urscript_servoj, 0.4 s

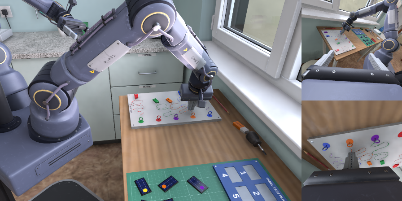R joints 55 35 26 94 -11 38 -72, 479 -418 25, 31 28 -91, -65 76 1, 1. L joints -4 15 -8 115 54 70 73, 379 52 249, -4 -93 -38, -95 -7 29, 110. Torso joints 482. Camera -228 -743 500, 69 51 -50, 60 -80 0
servoj([0.9589, 0.6040, 0.4549, 1.6345, -0.1889, 0.6645, -1.2497]) # right
rq_move(254) # right
servoj([-0.0706, 0.2646, -0.1338, 2.0065, 0.9453, 1.2163, 1.2796]) # left
rq_move(0) # left
set_torso([0.482])

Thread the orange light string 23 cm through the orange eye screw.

servoj([1.0778, 0.6252, 0.5350, 1.6448, -0.1190, 0.6457, -1.3691]) # right
rq_move(255) # right
